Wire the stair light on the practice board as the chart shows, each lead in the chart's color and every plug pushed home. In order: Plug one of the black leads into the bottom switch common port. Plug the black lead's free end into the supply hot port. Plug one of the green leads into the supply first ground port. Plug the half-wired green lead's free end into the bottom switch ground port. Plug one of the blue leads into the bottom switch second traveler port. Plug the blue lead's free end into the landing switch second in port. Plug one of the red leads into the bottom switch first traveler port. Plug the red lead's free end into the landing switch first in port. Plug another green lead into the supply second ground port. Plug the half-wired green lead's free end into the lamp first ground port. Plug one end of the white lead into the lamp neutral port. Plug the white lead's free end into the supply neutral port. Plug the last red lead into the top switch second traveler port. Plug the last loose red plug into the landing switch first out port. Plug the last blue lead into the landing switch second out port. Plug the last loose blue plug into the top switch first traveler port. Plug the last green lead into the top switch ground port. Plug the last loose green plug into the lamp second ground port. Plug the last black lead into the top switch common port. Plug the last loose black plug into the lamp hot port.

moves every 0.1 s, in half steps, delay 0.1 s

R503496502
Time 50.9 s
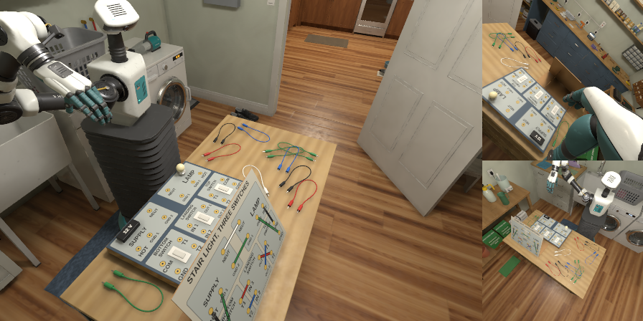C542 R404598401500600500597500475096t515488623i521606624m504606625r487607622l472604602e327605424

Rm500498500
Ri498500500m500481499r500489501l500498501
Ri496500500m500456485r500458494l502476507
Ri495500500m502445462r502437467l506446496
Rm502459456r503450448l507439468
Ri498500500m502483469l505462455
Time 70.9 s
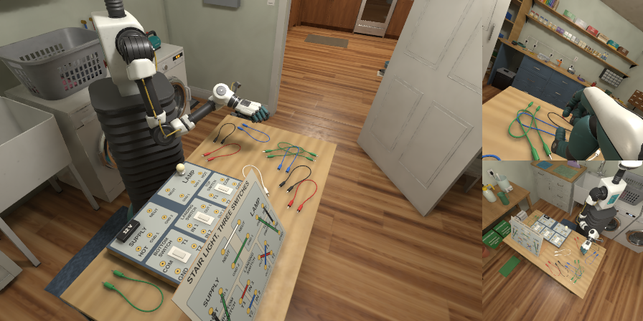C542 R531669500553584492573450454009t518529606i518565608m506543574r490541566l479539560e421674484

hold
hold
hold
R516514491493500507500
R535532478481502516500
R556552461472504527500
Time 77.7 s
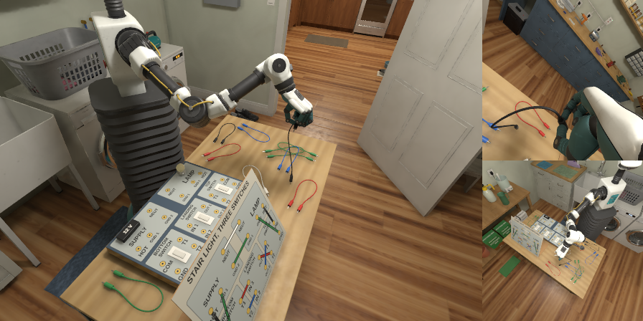C542 R555634446495599491591501459002t517534606i518558608m507545563r490544556l478542550e465627452

R500430546527486492500t501508495i501493496
R498442557528482495500i501493496
R494452566528478498500
R489462577527474499500
R485472586526470501500t501509495
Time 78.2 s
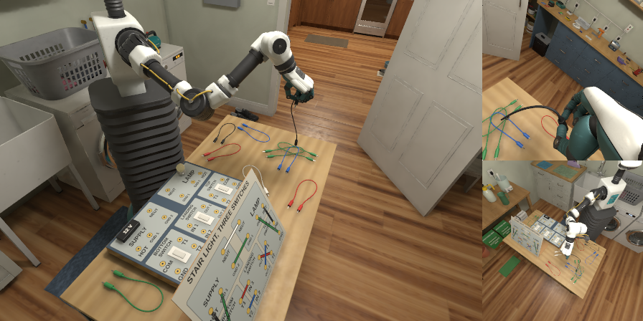C542 R555619462498599516597506475002t517534606i518558608m507545562r490543555l478542550e468618450

R479482597525466503500t501511494i502490494
R474488606524462504500t502513493i503489493m500500501
R468490607523460506500t502515492i503487492
R461490607523460506500t502516490i502485490
R452488605523458506500t503517489i501484489
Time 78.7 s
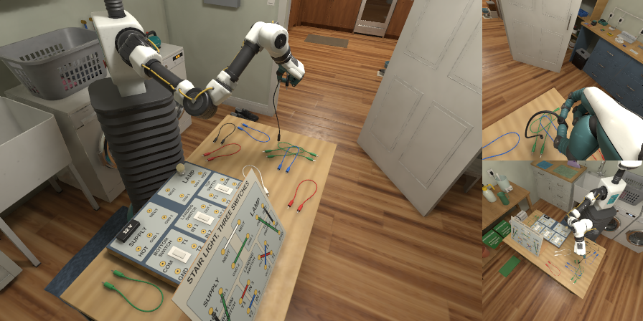C542 R548615489486593534599512510002t517535606i520558608m507545563r490543555l478542550e470619453

R447488599523458506500
R449486589521462505500i504484489
R454488578518466505500
R456488567514470505500
R460488558512476503500
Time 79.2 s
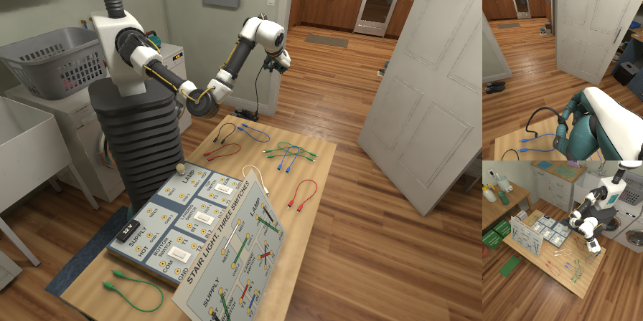C542 R534612512468585542588511545002t518534607i518558608m507545563r490543555l478542550e472621457

R467488545509480504500t502514491i503487492m500500499
R471490536508484503500t501512493i502490494
R476492525506488502500t500508495i501493496
R483494515504492501500
hold
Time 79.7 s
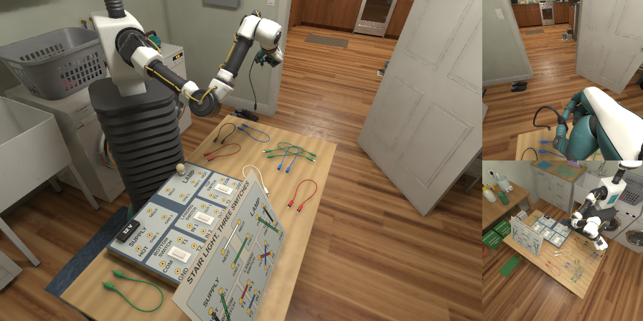C542 R526610522459581542580510559002t518534606i518558608m507545562r490543555l478542550e473623460

R496496502
hold
hold
hold
B498498492
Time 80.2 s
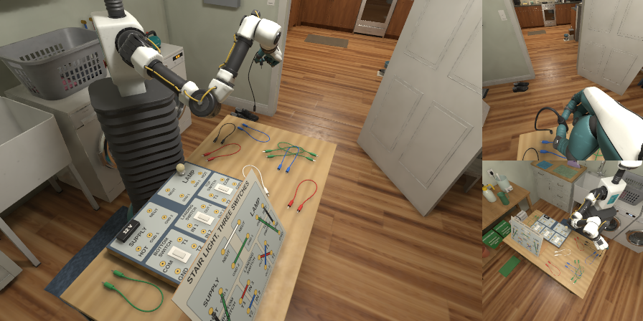C542 R526610522459581542579509560002t518534606i518558608m507545562r490543555l478542550e473623460

B495496478
B492493462
B490490449
B487487438
B486487432
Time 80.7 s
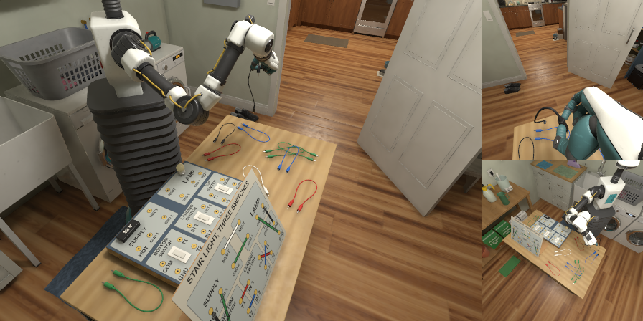C542 R521610500464581547586509549002t518534606i518558608m507545562r490543555l478542550e462623446

B485486429
B485487431
B486488436
B488489443
B491491456
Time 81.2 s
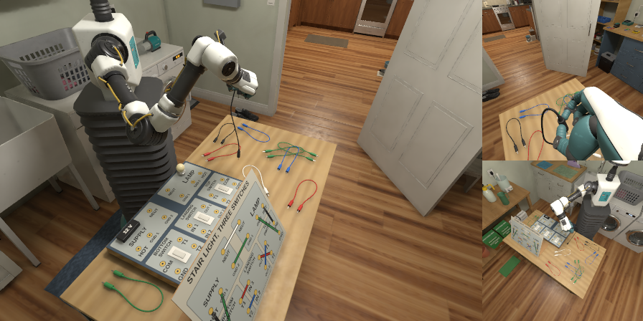C542 R501610457478581555596509526002t518534606i518558608m507545562r490543555l478542550e432623421

B494494470
B497497485
B499498491
B499495482
B499491467
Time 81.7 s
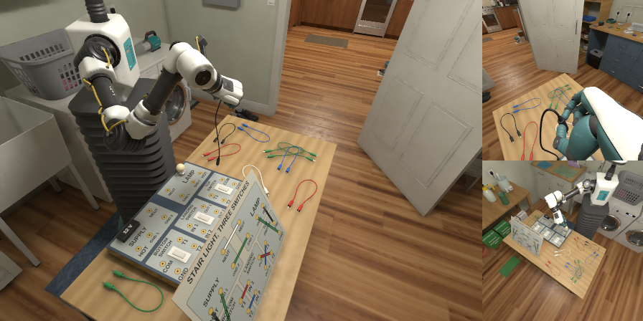C542 R493610444482581556598509517002t518534606i518558608m507545562r490543555l478542550e418623412

B498487452
B496484441
B495481434
R495494504500500500500 B496480430
B496481431
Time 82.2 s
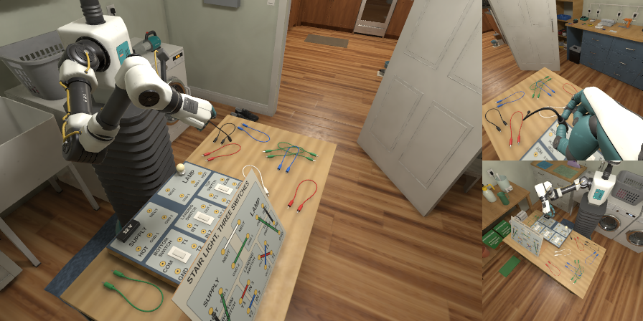C542 R471610412494581559600509497002t518534606i518558608m507545562r490543555l478542550e394623398

R505496511 B496482433
B496485443
B497487454
B498491468
B499495482
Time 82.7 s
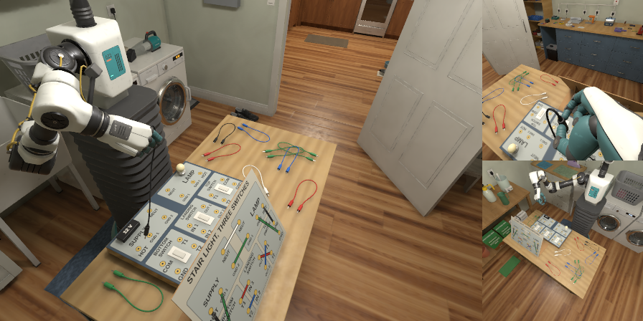C542 R443610386507581559597509476002t518534606i518558608m507545562r490543555l478542550e364623389

hold
hold
hold
hold
hold
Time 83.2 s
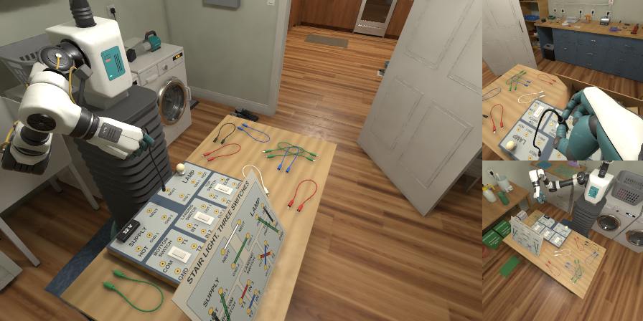C542 R441610385508581558596510474002t518534606i518558608m507545562r490543555l478542550e360623388

hold
hold
hold
hold
hold
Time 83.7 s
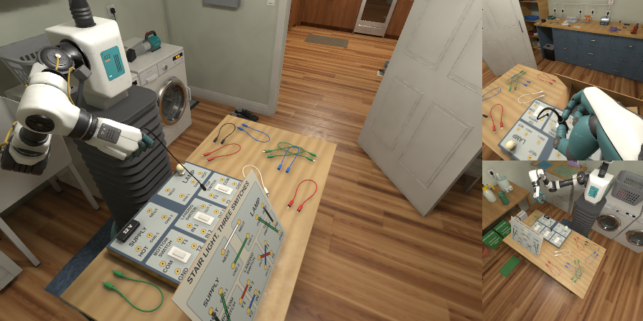C542 R441610384508581559596510474002t518534606i518558608m507545562r490543555l478542550e360623388

hold
hold
R507498507501498498500
R517500514505498496500
R527502521507496493500
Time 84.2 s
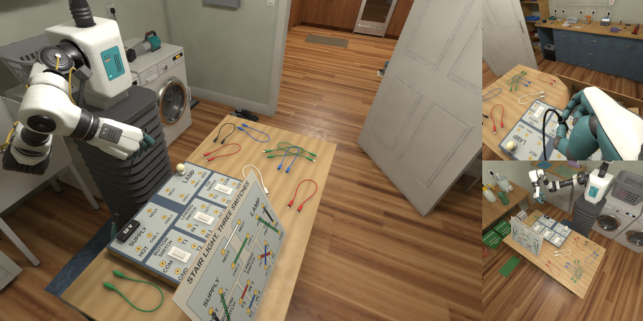C542 R442610385508580559596509475002t518534606i518558608m507545562r490543555l478542550e360624388

R532504524507496493500
R535508524509496494500
R533510523510496492500
R530512523508496491500
R529516522507496493500
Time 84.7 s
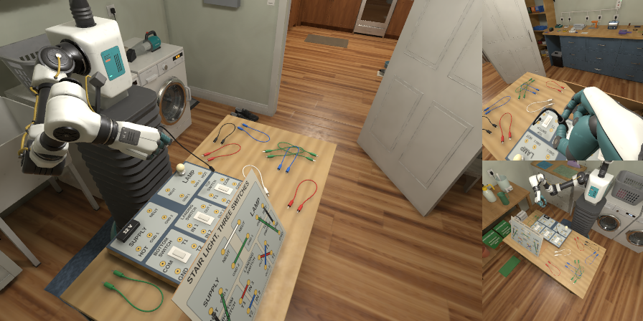C542 R450613391510574566598505479002t518534606i518558608m507545562r490543555l478542550e367629391

R526518518507496493500
R523520513508496491500
R508520503507496493500
R491522492505498496500
R474524477
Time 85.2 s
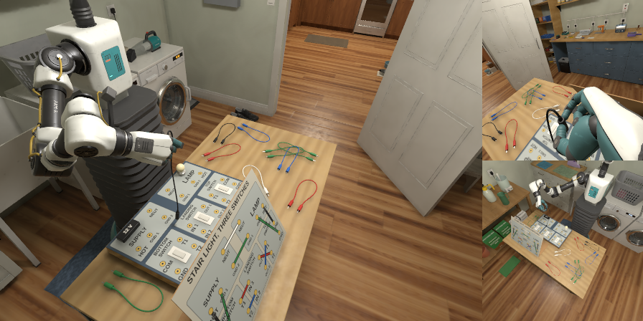C542 R456618393512569572599500483002t518534606i518558608m507545562r490543555l478542550e369633394

R465528466
R459530460
R456534458
R452540453
R449546451
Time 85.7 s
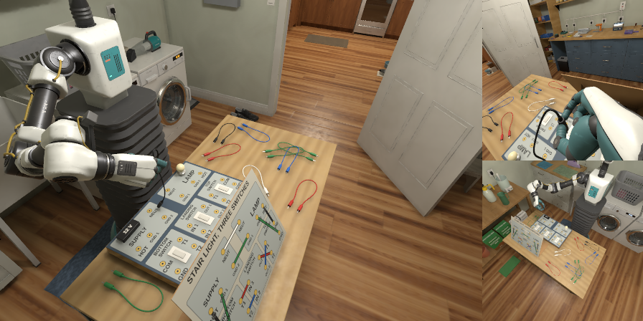C542 R446628382512568572599500483002t518534606i518558608m507545562r490543555l478542550e356631391

R447554449
R451560452
R454566457
R461572461
R465580466
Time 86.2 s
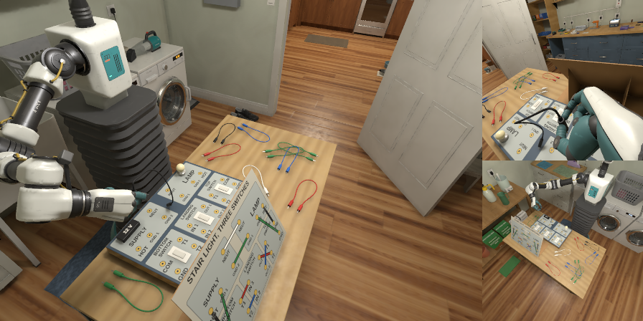C542 R433645369513568572599500483002t518534606i518558608m507545562r490543555l478542550e344627390

R472584474
R478582483t500509495i501492495m500500501
R482580488t500508496i501493496
R486574493
R491566496
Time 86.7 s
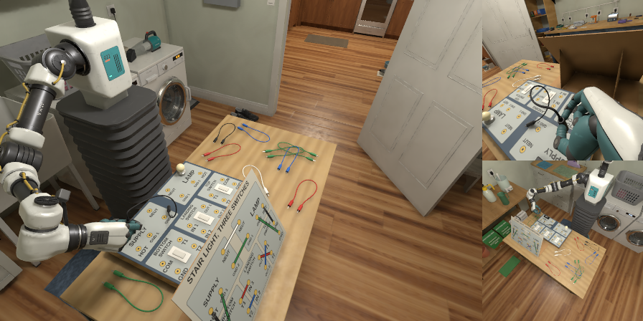C542 R426667362513568572599500483002t517534606i518558608m507545563r490543555l478542550e346633392

R493556500
R496546502
R498536503
R499528504
R501518506
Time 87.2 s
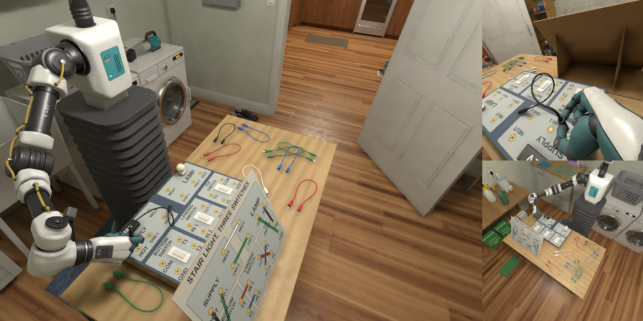C542 R425681361513568572599500483002t517534606i518558608m507545563r490543555l478542550e351638395

R500508507
R500502507
R499498504
hold
hold
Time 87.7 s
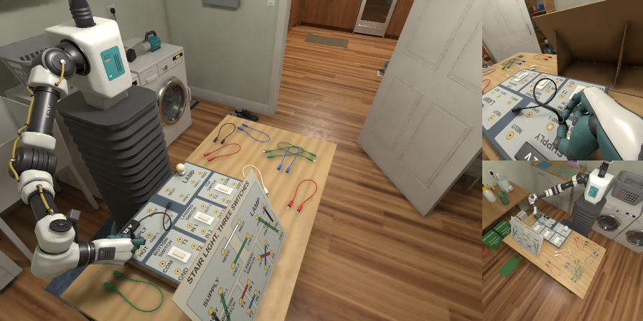C542 R425684362512568572599500483002t517534606i518558608m507545563r490543555l478542550e352639396

hold
hold
R498494503
R497494505
hold
